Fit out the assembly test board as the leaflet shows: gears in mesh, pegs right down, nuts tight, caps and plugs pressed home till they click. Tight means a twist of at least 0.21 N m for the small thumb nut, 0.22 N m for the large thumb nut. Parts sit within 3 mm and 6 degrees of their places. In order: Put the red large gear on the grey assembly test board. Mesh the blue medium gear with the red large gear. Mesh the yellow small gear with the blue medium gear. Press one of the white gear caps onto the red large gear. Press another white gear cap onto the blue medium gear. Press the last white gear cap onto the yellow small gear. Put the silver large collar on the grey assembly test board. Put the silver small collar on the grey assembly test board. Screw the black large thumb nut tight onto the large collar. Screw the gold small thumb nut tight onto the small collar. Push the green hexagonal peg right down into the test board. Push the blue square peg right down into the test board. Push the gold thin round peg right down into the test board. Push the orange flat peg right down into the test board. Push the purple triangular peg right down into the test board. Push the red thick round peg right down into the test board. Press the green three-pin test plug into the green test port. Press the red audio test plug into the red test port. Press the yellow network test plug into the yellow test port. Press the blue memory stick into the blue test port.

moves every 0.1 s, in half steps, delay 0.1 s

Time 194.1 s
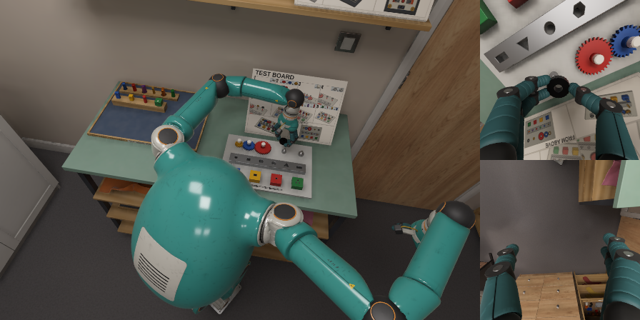C553 R628703324500600500518500598126t500425646i512574647m488574647e576659273 L558732455499600501421499561026t500521645i512478646m488478646e488681476

L586524492501484498500
L558528498
L530526500499498497500
L510518503
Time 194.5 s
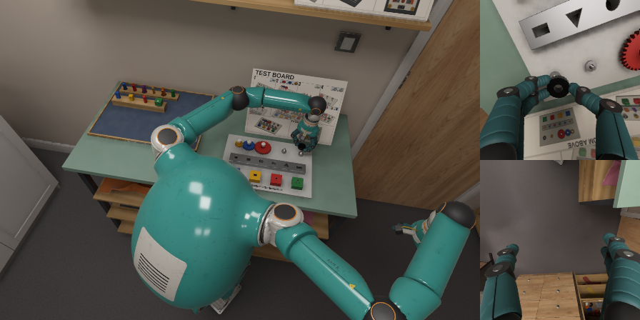C553 R628703324500600500518500598126t500425646i512574647m488574647e576659273 L578738453499600501414499550026t500521645i512478646m488478646e505684461

L501510503501500498500
L500504500
L500502500
hold
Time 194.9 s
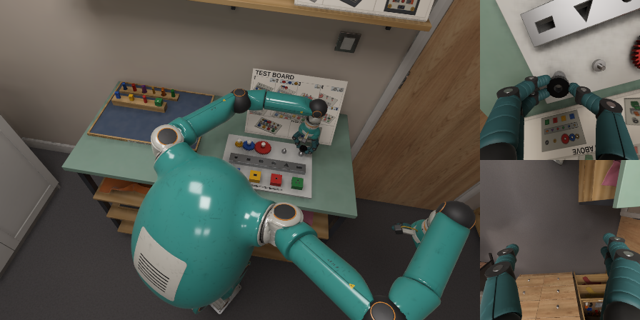C553 R628703324500600500518500598126t500425646i512574647m488574647e576659273 L579740453500600501413499550026t500521645i512478646m488478646e505685461

hold
hold
L499502502
L497506501
L497508501499500497500
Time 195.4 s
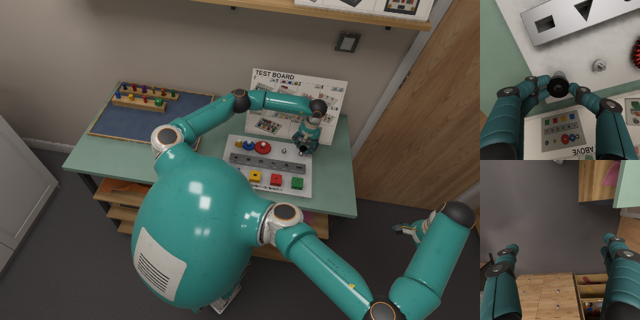C553 R628703324500600500518500598126t500425646i512574647m488574647e576659273 L579740453500600501413500550026t500521645i512478646m488478646e505685461

L497508501
L500508500
L500510500m500518493
L500514500
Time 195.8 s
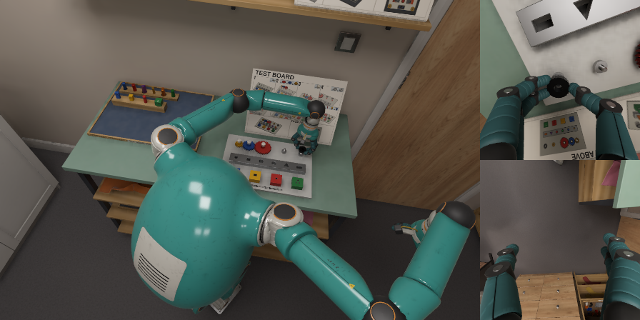C553 R628703324500600500518500598126t500425646i512574647m488574647e576659273 L578742453501600501413501550026t500521645i512478646m488478646e504686463

L500514500
L500510500
hold
hold
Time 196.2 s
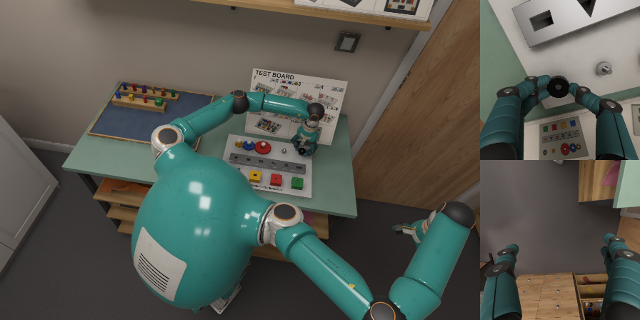C553 R628703324500600500518500598126t500425646i512574647m488574647e576659273 L579744453501600501414501550026t500521645i512478646m488478646e504687463

L500500500
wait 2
L500500500500524500500t500476490i500521493m500520493
L500500500500550500500m500520492
L500500500500576500500i500521492
L500500500502594501500
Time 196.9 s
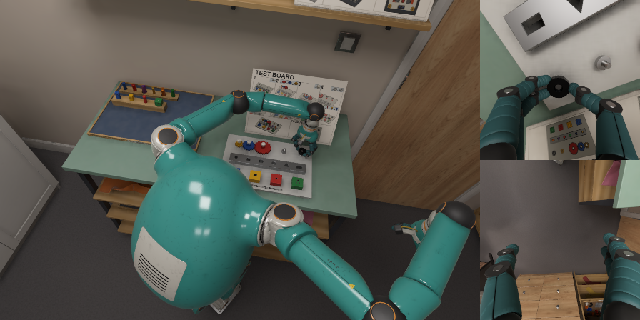C553 R628703324500600500518500598126t500425646i512574647m488574647e576659273 L579744453501600501424501565026t500521645i512478646m488478646e504687463

L500500500502602501500
L500500500502604501500
L500500500500606500500
L501500498500606500500
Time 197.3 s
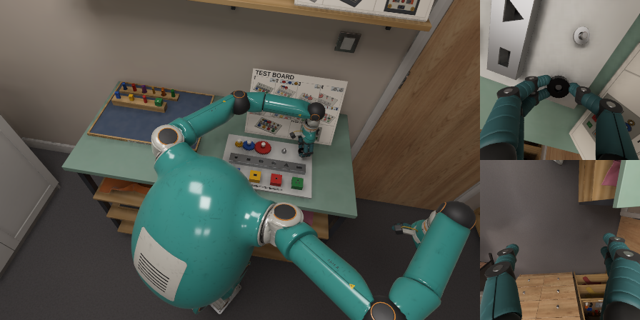C553 R628703324500600500518500598126t500425646i512574647m488574647e576659273 L579744453501600501489499599026t500521645i512478646m488478646e504687462

L499500497501606498500
L499500497501604498500
L499500497502606501500
L499500497502604501500
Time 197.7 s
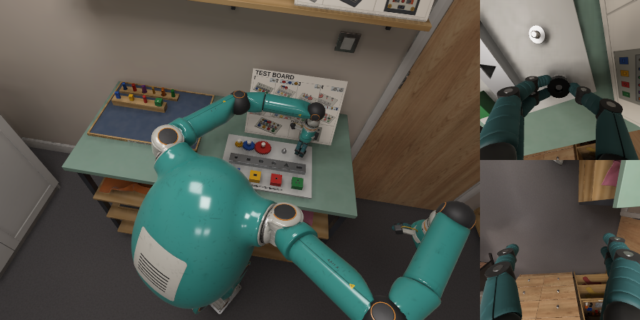C553 R628703324500600500518500598126t500425646i512574647m488574647e576659273 L579745453501600500564499577026t500522645i512479646m488479645e504688462

L498500499500604500500
L496500498500604500500
L496500498501604498500
L496500498501606498500
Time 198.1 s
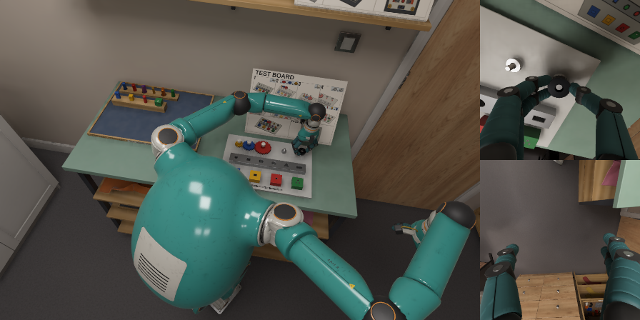C553 R628703324500600500518500598126t500425646i512574647m488574647e576659273 L579745453501600500600499508026t500522645i512479646m488479645e505687462

L496500498502604501500t500474488i500519493
L496500498502606501500
L496500498500606500500
L496500500500604500500
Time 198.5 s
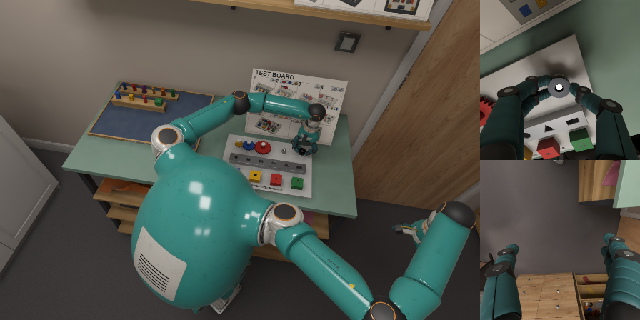C553 R628703324500600500518500598126t500425646i512574647m488574647e576659273 L579745452501600501575500434026t500522645i512479646m488479645e504687462

L496500500500604500500
L496500500502604501500
L496500500502606501500
L495500502500606500500
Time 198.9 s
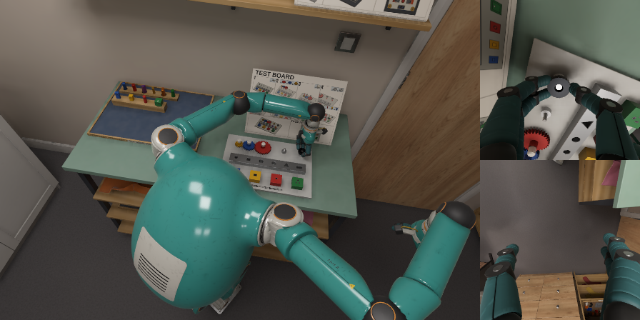C553 R628703324500600500518500598126t500425646i512574647m488574647e576659273 L579745452501600501495501400025t500521645i512479646m488479645e504688462

L495500502500604500500
L496500503502604501500
L496500503502606501500
L496500503500606500500
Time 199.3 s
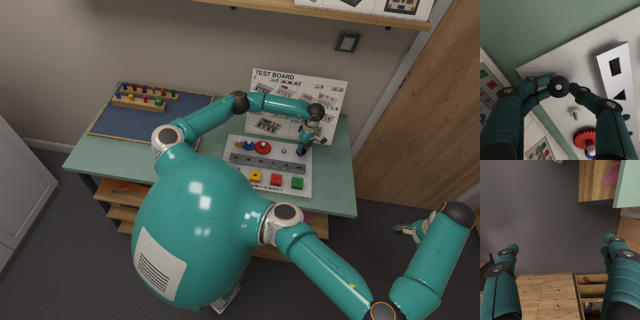C553 R628703324500600500518500598126t500425646i512574647m488574647e576659273 L579745452501600501432501427025t500521645i512478646m488479645e504688462

L498500504500604500500
L498500504501596498500
L499500502503562499500
hold
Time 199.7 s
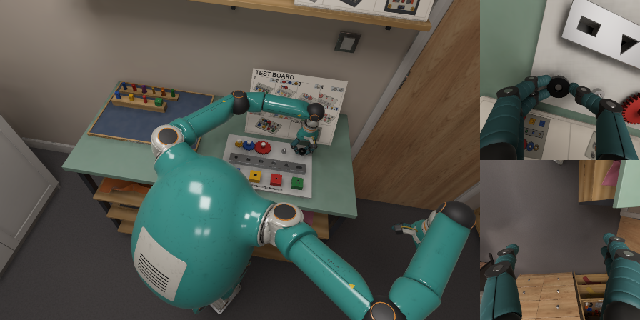C553 R628703324500600500518500598126t500425646i512574647m488574647e576659273 L578745453501600500400501496025t500521645i512478646m488478645e504688463

hold
hold
Lt500487496i500511497m500510497
L499500502500498500500t500501500i500501500m500501500
L499500502500492500500t500502500i500499500m500499500
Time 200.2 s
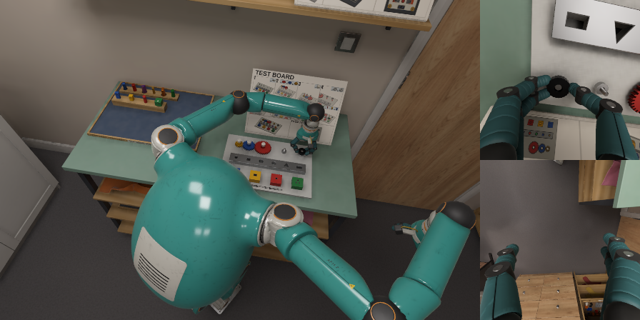C553 R628703324500600500518500598126t500425646i512574647m488574647e576659273 L578745453501600501400501505026t500521645i512478646m488478646e504688463

L500500500499484502500t500502500i500498500m500498500
L498500499499468502500t500503500i500497500m500497500
L499498497500450500500
L501498498502426501500
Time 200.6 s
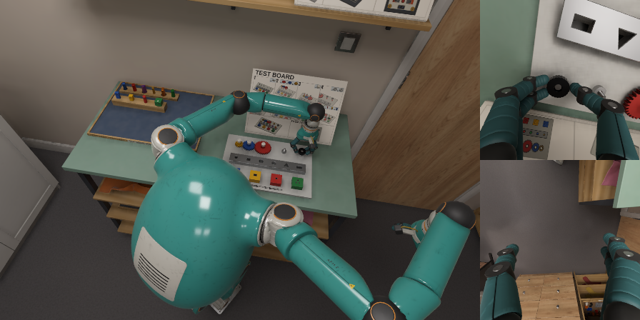C553 R628703324500600500518500598126t500425646i512574647m488574647e576659273 L578745453500600501400500491032t500524645i512475647m488475646e504688462

L501498498502404501500i500499500
L501500498500394500500t500501500m500501500
L501500498501392498500t500502500m500500501
L501500498501392498500
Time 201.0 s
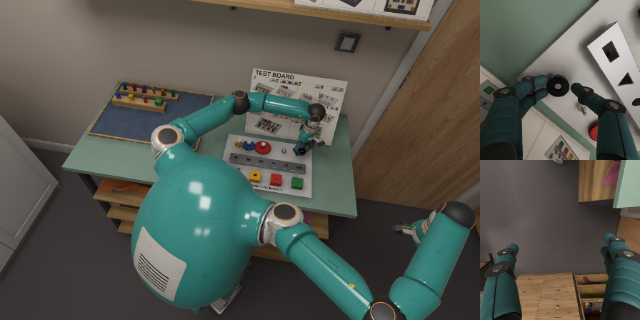C553 R628703324500600500518500598126t500425646i512574647m488574647e576659273 L578744452500600501428501431035t500526645i512473647m488474646e504687462

L501500498501392498500m500499500
L501500498500392500500t500501500
L503500499498392499500
L502500501499392497500
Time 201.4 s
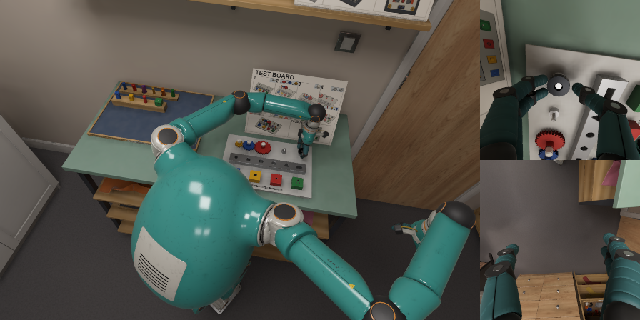C553 R628703324500600500518500598126t500425646i512574647m488574647e576659273 L579744452500600502503502400037t500528645i512473647m488473646e505687461

L502500501500392500500
L502500501500392500500
L502500501500392500500
L501500503500392500500
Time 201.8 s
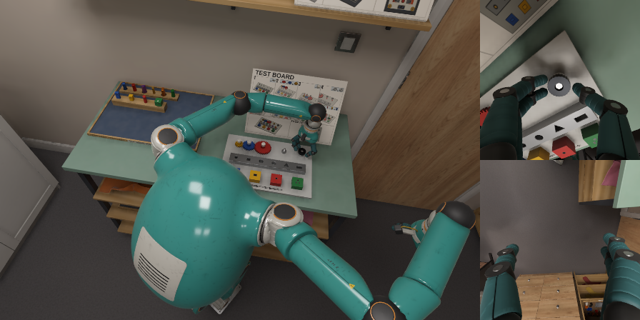C553 R628703324500600500518500598126t500425646i512574647m488574647e576659273 L579744452500600501582501442038t500528645i512473647m488473646e505687461

L500500500500392500500
L500500500501392498500
L501500503501392498500
L501500503500394500500
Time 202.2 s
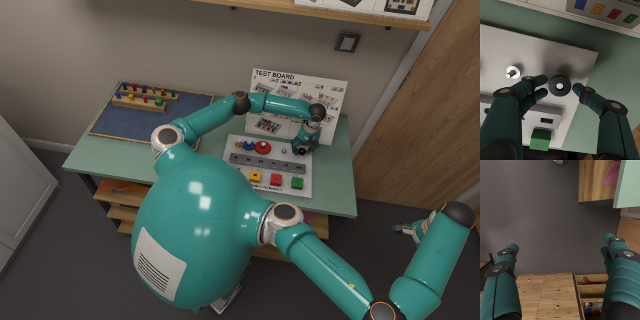C553 R628703324500600500518500598126t500425646i512574647m488574647e576659273 L579744452500600501599499511038t500528645i512473647m488473646e505687461

L499500502500392500500
L497500501500390500500
L499500502500392500500
L499500502500394500500
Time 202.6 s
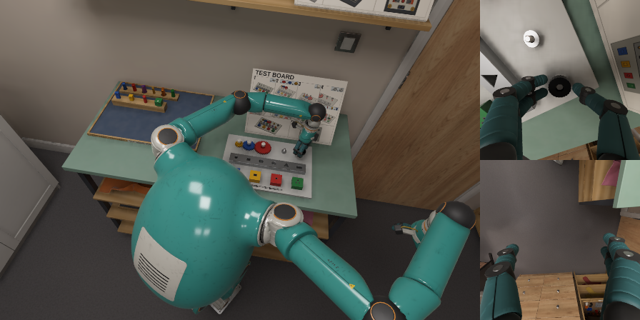C553 R628703324500600500518500598126t500425646i512574647m488574647e576659273 L579744453500600502559499581038t500528645i512473647m488473646e505687461

L500500500500394500500
L497500501500392500500
L497500501501392498500
L497500501501392498500
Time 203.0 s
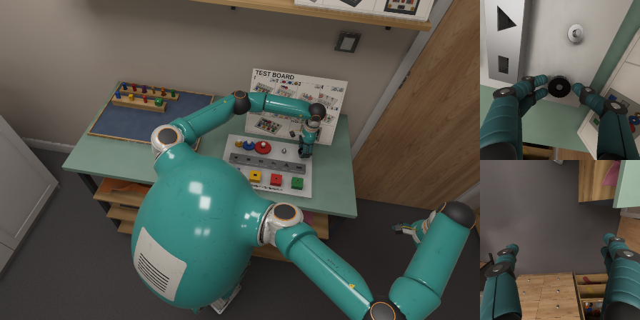C553 R628703324500600500518500598126t500425646i512574647m488574647e576659273 L579744453500600501481499598038t500528645i512473647m488473646e505687461

L498500499500396500500
L499500497500416500500
L501500498500442500500
L500500500498464499500
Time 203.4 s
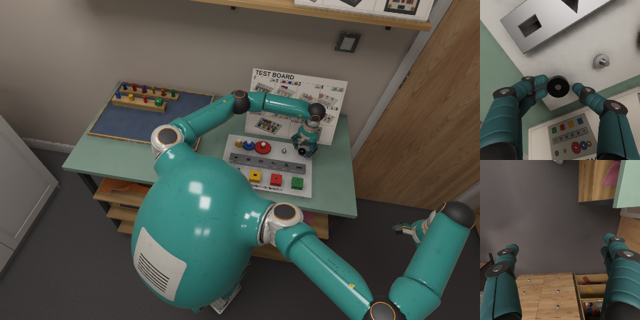C553 R628703324500600500518500598126t500425646i512574647m488574647e576659273 L578744453500600502420499559038t500528645i512473647m488473646e504686462

L500500500498480499500
L500500500500492500500
hold
hold
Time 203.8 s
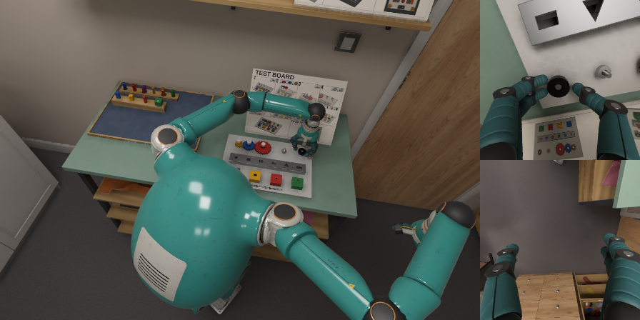C553 R628703324500600500518500598126t500425646i512574647m488574647e576659273 L578744453500600501410500543038t500528645i512473647m488473646e504687462

Lt500495500i500505500m500504500
hold
Li500505500m500504500
Lt500496500i500505500m500504500
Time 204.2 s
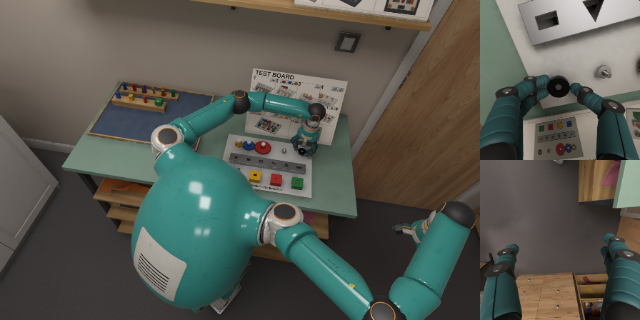C553 R628703324500600500518500598126t500425646i512574647m488574647e576659273 L579744453500600501410499544031t500524645i512476647m488476646e504686462

Lt500500501i500501500m500500501
Lt500491497i500508498m500507498
Lt500481492i500515495m500515495
Lt500474488i500521492m500520492
L499500502500512500500
L499500502500534500500t500475489i500521492m500520493
L499500502500560500500
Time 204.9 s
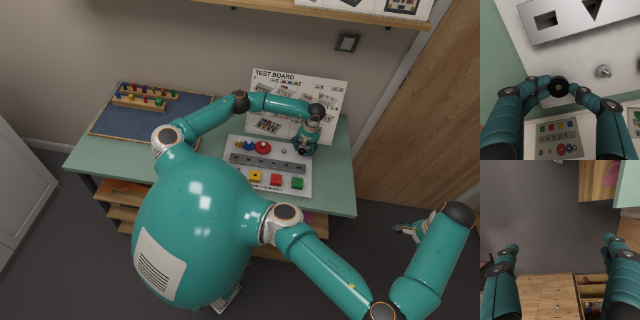C553 R628703324500600500518500598126t500425646i512574647m488574647e576659273 L578744453500600501413499550026t500521645i512479646m488478646e504687462

L499500502500586500500
L500500500500602500500
L500500500502606501500
L500500500502606501500
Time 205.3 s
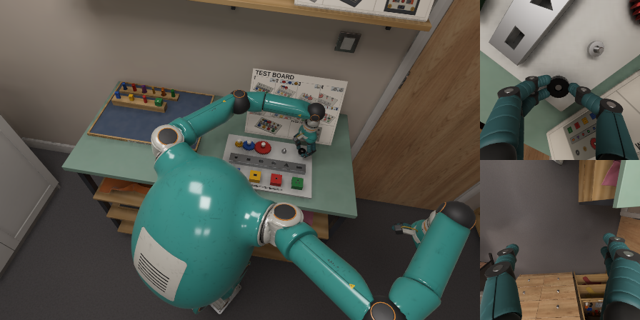C553 R628703324500600500518500598126t500425646i512574647m488574647e576659273 L579745453501600501454499589025t500521645i512479646m488478646e504687462

L500500500501606503500
L500500500499606502500
L500500500500606500500
L500500500500606500500
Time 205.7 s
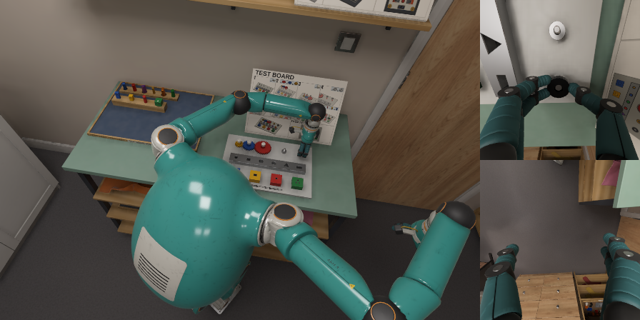C553 R628703324500600500518500598126t500425646i512574647m488574647e576659273 L579745453500600501533499594025t500521645i512479646m488478646e505687461

L498500499502606501500
L498500499502606501500
L498500499499606502500
L498500499499606502500
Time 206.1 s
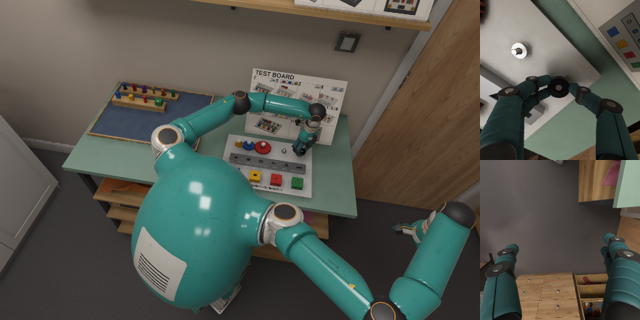C553 R628703324500600500518500598126t500425646i512574647m488574647e576659273 L579745453500600502591499542025t500521645i512479646m488478646e505687461

L498500499500606500500
L498500499500606500500
L497500501500606500500
L497500501502606501500
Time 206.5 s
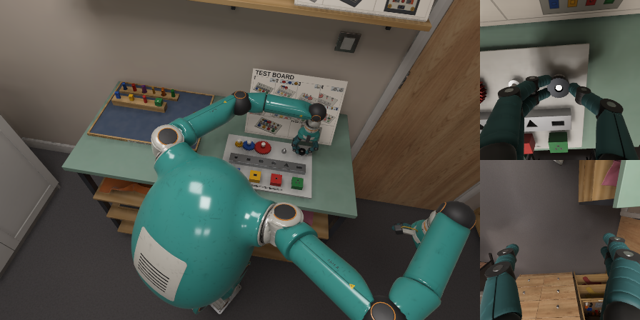C553 R628703324500600500518500598126t500425646i512574647m488574647e576659273 L580745453500600501593500463025t500521645i512479646m488478646e505687461

L497500501502606501500
L497500501500606500500
L497500501499606502500
L497500501499606502500
